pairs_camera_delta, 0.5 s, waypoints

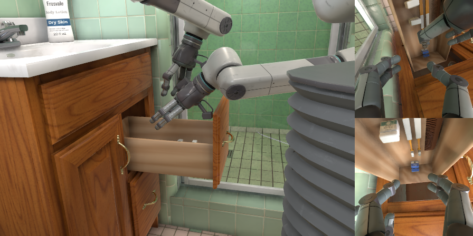R -42 1 832, -69 56 46, -36 28 -89, 58, tips 0 -38 145, 12 37 146, -12 37 146. L -19 -80 894, -38 89 23, -49 1 -87, 55, tips 0 36 145, 12 -35 146, -12 -35 146. Camera 671, -4 -95 -32

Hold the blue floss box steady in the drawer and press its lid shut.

R: position x=-86 y=+64 z=+56 rotation rx=-0.4 ry=+1.5 rz=-11.5 grip=+5 thumb thumb_x=+0 thumb_y=-2 thumb_z=+0 index index_x=+0 index_y=+3 index_z=+0 middle middle_x=+0 middle_y=+3 middle_z=+0 | L: position x=-3 y=+31 z=+29 rotation rx=-0.9 ry=+10.1 rz=+5.8 grip=+1 thumb thumb_x=+0 thumb_y=+0 thumb_z=+0 index index_x=+0 index_y=+0 index_z=+0 middle middle_x=+0 middle_y=+0 middle_z=+0
